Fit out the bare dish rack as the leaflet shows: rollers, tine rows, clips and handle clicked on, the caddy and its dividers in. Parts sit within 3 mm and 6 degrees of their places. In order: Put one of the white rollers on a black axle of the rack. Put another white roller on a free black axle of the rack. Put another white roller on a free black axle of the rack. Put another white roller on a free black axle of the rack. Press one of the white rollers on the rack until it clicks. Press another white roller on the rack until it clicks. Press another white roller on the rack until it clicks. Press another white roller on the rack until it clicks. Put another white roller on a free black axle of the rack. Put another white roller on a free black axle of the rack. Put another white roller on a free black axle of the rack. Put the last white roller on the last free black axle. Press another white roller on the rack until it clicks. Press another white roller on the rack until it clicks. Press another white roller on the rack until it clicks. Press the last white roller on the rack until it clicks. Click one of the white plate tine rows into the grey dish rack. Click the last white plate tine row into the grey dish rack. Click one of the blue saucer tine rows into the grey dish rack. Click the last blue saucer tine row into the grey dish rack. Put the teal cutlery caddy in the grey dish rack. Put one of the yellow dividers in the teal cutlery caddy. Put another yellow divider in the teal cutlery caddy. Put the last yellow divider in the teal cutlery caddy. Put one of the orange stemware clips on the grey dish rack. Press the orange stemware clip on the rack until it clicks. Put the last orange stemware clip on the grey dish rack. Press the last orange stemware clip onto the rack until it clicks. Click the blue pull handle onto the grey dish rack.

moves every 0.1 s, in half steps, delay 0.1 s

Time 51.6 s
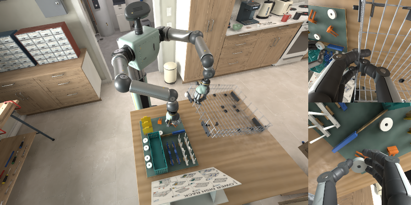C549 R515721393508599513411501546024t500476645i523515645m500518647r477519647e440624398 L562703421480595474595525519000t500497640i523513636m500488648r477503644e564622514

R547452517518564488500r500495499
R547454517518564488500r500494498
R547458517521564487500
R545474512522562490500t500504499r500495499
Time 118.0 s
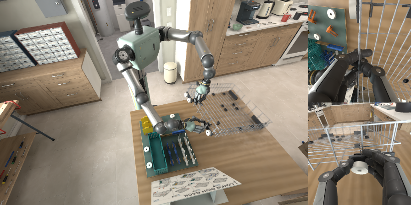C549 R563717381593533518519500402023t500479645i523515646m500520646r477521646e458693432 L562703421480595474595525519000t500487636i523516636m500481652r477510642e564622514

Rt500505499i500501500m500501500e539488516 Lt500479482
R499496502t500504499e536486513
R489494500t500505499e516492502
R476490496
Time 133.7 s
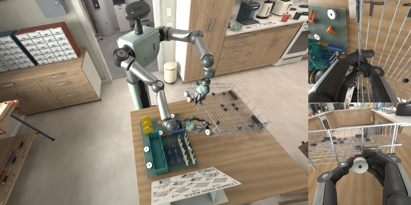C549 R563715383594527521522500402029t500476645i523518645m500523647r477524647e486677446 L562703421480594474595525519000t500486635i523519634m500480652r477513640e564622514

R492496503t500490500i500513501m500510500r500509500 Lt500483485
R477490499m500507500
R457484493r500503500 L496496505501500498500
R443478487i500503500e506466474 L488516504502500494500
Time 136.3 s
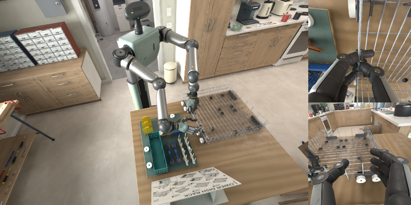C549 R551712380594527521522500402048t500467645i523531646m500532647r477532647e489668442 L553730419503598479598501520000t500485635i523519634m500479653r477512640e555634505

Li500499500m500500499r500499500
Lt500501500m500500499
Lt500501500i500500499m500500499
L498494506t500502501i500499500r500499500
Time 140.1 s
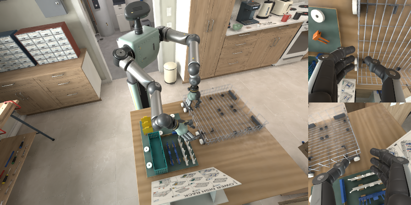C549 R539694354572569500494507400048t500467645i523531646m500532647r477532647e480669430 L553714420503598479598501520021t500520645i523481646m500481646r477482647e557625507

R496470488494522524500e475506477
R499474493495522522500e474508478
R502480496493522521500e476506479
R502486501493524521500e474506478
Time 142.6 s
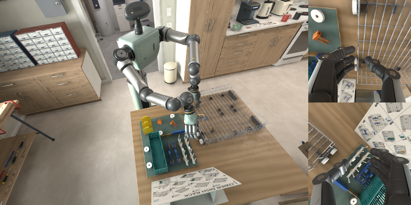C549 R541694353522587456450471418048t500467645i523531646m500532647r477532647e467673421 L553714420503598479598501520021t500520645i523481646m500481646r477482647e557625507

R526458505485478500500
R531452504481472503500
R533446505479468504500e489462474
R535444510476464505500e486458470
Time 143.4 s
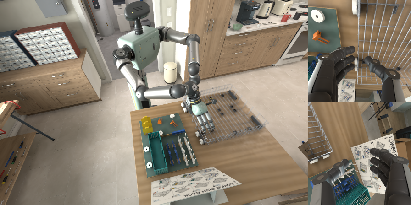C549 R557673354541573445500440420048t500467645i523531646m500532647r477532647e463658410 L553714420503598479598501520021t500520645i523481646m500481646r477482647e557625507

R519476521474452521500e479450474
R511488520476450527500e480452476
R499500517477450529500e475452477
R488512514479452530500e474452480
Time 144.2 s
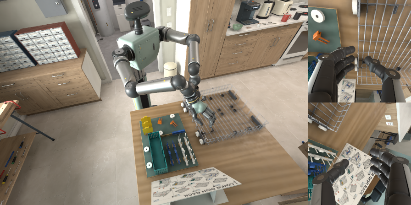C549 R553678358543578454573440467048t500467645i523531646m500532647r477532647e450637400 L553714420503598479598501520021t500520645i523481646m500481646r477482647e557625507

R423552492497464538500e467462486
R414554488502466538500e470464489
R407554489505470535500e467468491
R400552491508474534500e468468493
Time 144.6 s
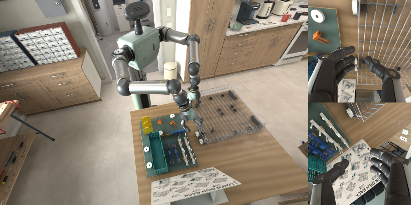C549 R534691355531588464592463488048t500467645i523531646m500532647r477532647e440630397 L553714420503598479598501520021t500520645i523481646m500481646r477482647e557625507

R399548492511478531500e469472496
R398544494514480528500e471480497
R405536499514482523500e473480497
R406536502515486521500e477482499
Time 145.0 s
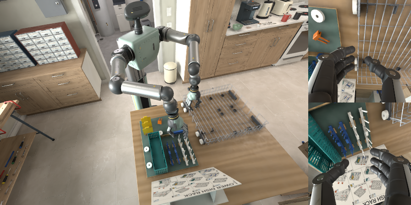C549 R515700353519595474598481500048t500467645i523531646m500532647r477532647e433625396 L553714420503598479598501520021t500520645i523481646m500481646r477482647e557625507

R415530506515490517500e483484499
R426524506514492514500e485488500
R436518508512492512500e489492500
R447514508511494509500e494498500
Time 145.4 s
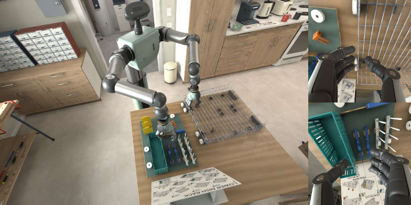C549 R495707354508599487599493507048t500467645i523531646m500532647r477532647e425621396 L553714420503598479598501520021t500520645i523481646m500481646r477482647e557625507

R460510507508496508500e498502499
R474506506505498504500e500498500
R485502505503500503500
hold
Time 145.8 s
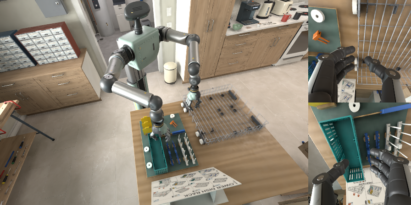C549 R489709355504600491600497509048t500467645i523531646m500532647r477532647e423621396 L553714420503598479598501520021t500520645i523481646m500481646r477482647e557625507

hold
hold
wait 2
R501500503
R503500503
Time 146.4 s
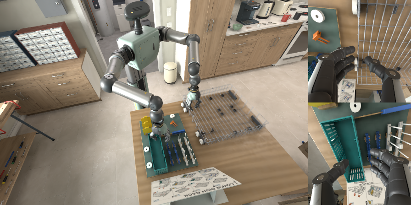C549 R489709354504600491600497509048t500467645i523531646m500532647r477532647e423621396 L553714420503598479598501520021t500520645i523481646m500481646r477482647e557625507

hold
hold
R498498504
B501501500
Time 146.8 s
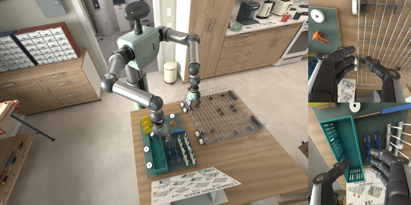C549 R489710354504600491600497509048t500467645i523531646m500532647r477532647e424621396 L553714420503598479598501520021t500520645i523481646m500481646r477482647e557625507

B505508504
B514520510
B522532515
B526538517
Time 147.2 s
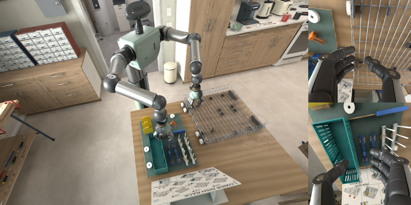C549 R501710357505600492599496511048t500467645i523531646m500532647r477532647e437621398 L563714424505598479597500522021t500520645i523481646m500481646r477482647e567625512

B525538518
B520530515
B511516508
B507508504
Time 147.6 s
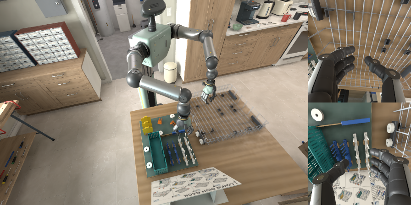C549 R528709366503600491599498516048t500467645i523531646m500532647r477532647e457621402 L587715435504598478596502527021t500520645i523481646m500481646r477482647e583625522

B512512507
B522523513
B530532517
B532534519
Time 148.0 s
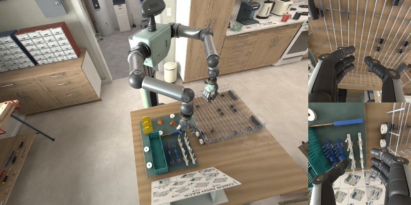C549 R541710367506600492598496519048t500466645i523531646m500532647r477532647e474621403 L598713439507598479596500529021t500520645i523481646m500481646r477482647e595625527

B528530517
B517518510
hold
hold
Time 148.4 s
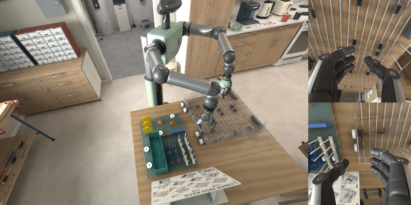C549 R564709374504600491597498522048t500466645i523531646m500532647r477532647e489621405 L618715447505598479594502533021t500520645i523481646m500482646r477482647e608625534

hold
hold
hold
hold
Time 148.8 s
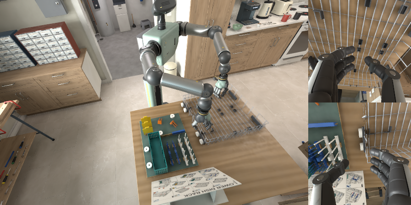C549 R559710372505600492598497522048t500466645i523531646m500532647r477532647e489621405 L613714445507598479595501533021t500520645i523481646m500482646r477482647e607625533

hold
hold
hold
hold
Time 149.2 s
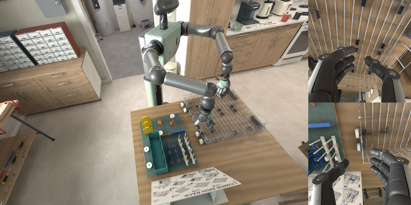C549 R560710373505600492597497522048t500466645i523531646m500532647r477532647e489621405 L614714446506598479594501533021t500520645i523481646m500482646r477482647e607625533

R506520490501498503500t500503500i500497500m500497500r500496500e531500507
R511540477t500505500i500496500m500495500r500494500e551508509
R513546470500496504500i500496500m500495500e552518510
R507544472500496504500t500505500i500495500m500495500r500496500
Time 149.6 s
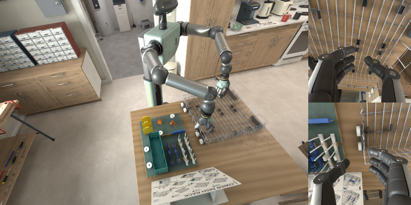C549 R562717368503600493597499524041t500470645i523528646m500528647r477527647e496622406 L615714446506598479594501533021t500520645i523481646m500482646r477482647e607625533

R500526484t500504499i500499500m500498499r500498499
R496506495500500500500t500513496i500494499m500493498r500492498
Rt500502500i500498500m500498500r500499500
R499496506t500506499i500497500m500497500r500497500
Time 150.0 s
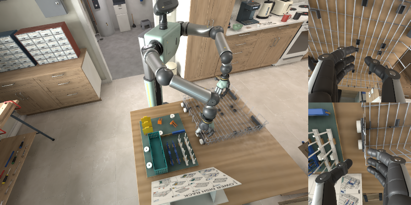C549 R561721365502600493597500524028t500478643i523524646m500523646r477522646e500624407 L614714445506598479594501533021t500520645i523481646m500482646r477482647e607625533

Rt500496502i500501501m500501501r500503501
hold
R501498503
R502498504r500501500
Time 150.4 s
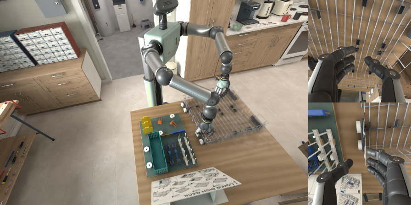C549 R562721365502600493597500524031t500475645i523525647m500524646r477524647e500625407 L615714446506598479594501533021t500520645i523481646m500482646r477482647e607625533

R501498505m500501500
hold
L500498504
hold
R500502504
R501522510
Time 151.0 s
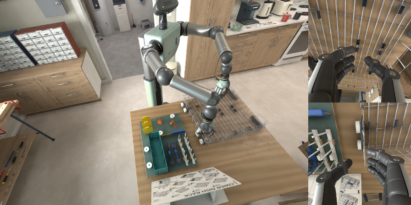C549 R562721365502600493597500524033t500474645i523525647m500525646r477524647e500625407 L614714446506598479594501533021t500520645i523481646m500482646r477482647e607625533

R501544514499502502500
R500562512
R501572505
R499576502
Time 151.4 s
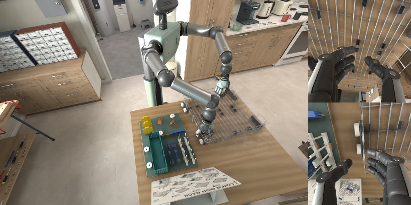C549 R563732367501600493597501524033t500474645i523525647m500525646r477524647e503632408 L614714446506598479594501533021t500520645i523481646m500482646r477482647e607625533

R499568502
R500556500
R499540497
R501518498
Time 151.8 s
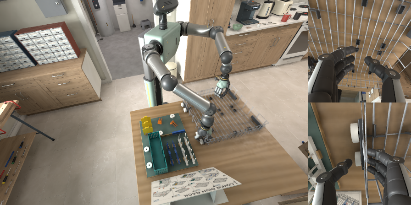C549 R563747366500600493597501523033t500474645i523525647m500525646r477524647e507640410 L614714446506598479594501533021t500520645i523481646m500482646r477482647e607625533

R499502502
hold
hold
hold
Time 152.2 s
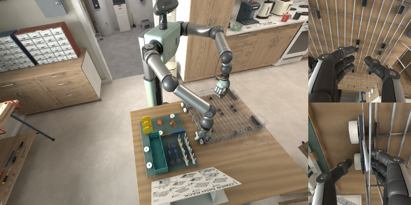C549 R563748366501600493597501524033t500474645i523525647m500525646r477524647e508641410 L614714446506598479594501533021t500520645i523481646m500482646r477482647e607625533

hold
hold
R496496502
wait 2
Rt500501500i500499500
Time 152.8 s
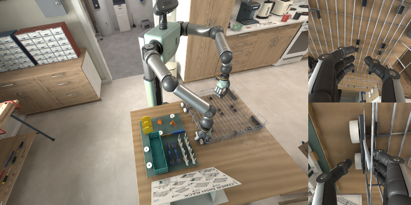C549 R563748366501600493597501524033t500474645i523525647m500525646r477524647e507641410 L614714446506598479594501533021t500520645i523481646m500482646r477482647e607625533

R501500505499500497500t500504500i500496500m500497500r500496500
R502502508t500508500i500492500m500493500r500493500
R499502506499500497500t500510500i500490500m500490500r500490500
Ri500494500m500489500r500489500
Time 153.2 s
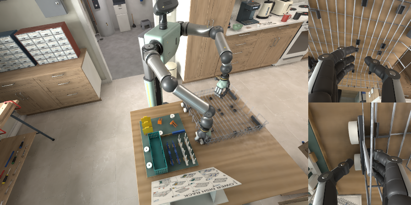C549 R563749366503600493597499524021t500480645i523519647m500519647r477519647e506641409 L614714446506598479594501533021t500520645i523481646m500482646r477482647e607625533

R498498503t500501500i500499500m500499500r500499500
Rt500510496i500494498m500496498r500496498
Rt500524488i500487495m500490495r500489495
Rt500535479i500480491m500482492r500481491
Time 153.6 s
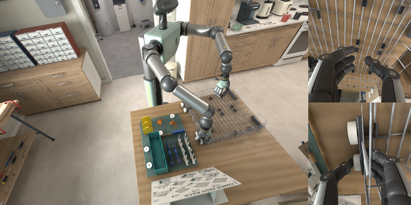C549 R564749366503600493597499524018t500482645i523517647m500518646r477518647e506641409 L615714446506598479594501533021t500520645i523481646m500482646r477482647e607625533

Rt500537476i500478490m500479491r500479490
Rt500536477i500477490m500479491r500478491
hold
hold
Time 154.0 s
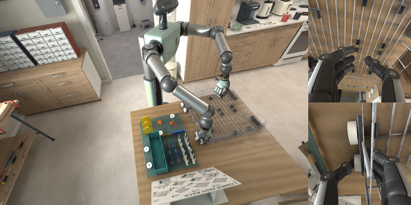C549 R564749366503600493597499524015t500484644i523517646m500517646r477517646e506641409 L614714446506598479594501533021t500520645i523481646m500482646r477482647e607625533

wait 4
R498492503t500520491i500488496m500489496r500489496
Rt500501500i500499500m500499500r500499500
Rt500499500i500501500m500501500r500501500
R497492505
R496476507t500500499i500500499m500500499r500500499
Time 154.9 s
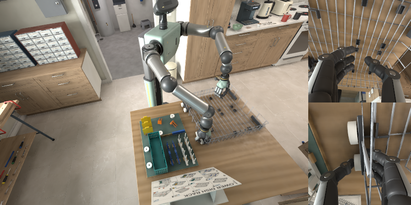C549 R563749366503600493597499524020t500481645i523519647m500519646r477519647e506641409 L614714446506598479594501533021t500520645i523481646m500482646r477482647e607625533

R495462513501500498500t500500499i500500499m500500499r500500499
R487470539507500492500t500498499i500502499m500502499r500502499e457478486
R479484567513500486500i500503500m500503500r500503500e433484479
R479492571514500485500t500497500m500502500r500502500e431496483
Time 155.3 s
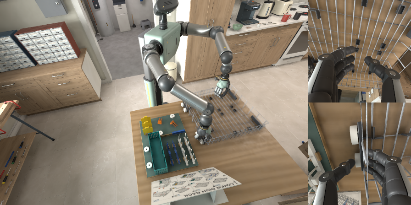C549 R562743372507600496597495523022t500480644i523520646m500520645r477520646e495636405 L615714446506598479594501533021t500520645i523481646m500482646r477482647e607625533

R484494558511498485500t500497501m500501501r500501501e447498488
R491498534507498492500e474502496
R499498513t500498501
hold
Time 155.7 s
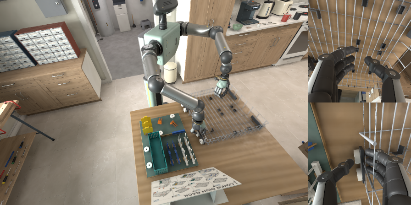C549 R559742381515599502596485524026t500478644i523522646m500522646r477522647e486636404 L614714446506598479594501533021t500520645i523481646m500482646r477482647e607625533

hold
hold
hold
R496506502501502498500m500501500r500501500
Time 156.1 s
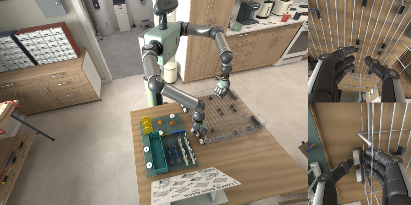C549 R559743381515599502596485524027t500477645i523522646m500521646r477521647e486636404 L614714446506598479594501533021t500520645i523481646m500482646r477482647e607625533

R495516501
R497522501
R501522503
R500514504
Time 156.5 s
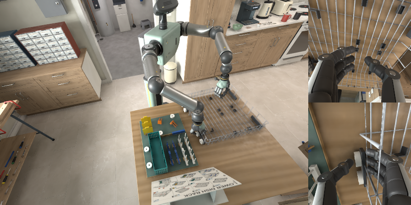C549 R559747381515599503596485523028t500477645i523522646m500522647r477522647e487638404 L614714446506598479594501533021t500520645i523481646m500482646r477482647e607625533

R498502503500500500500
hold
hold
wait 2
R502498501
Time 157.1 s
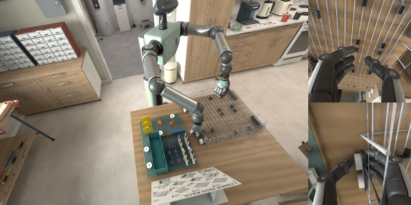C549 R559748381515599503596485523027t500477645i523522646m500522646r477522647e487639404 L614714446506598479594501533021t500520645i523481646m500482646r477482647e607625533

hold
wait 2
Rt500503500i500497500m500497500r500496500
Rt500507500i500493500m500494500r500493500
Rt500510500i500490500m500491500r500490500
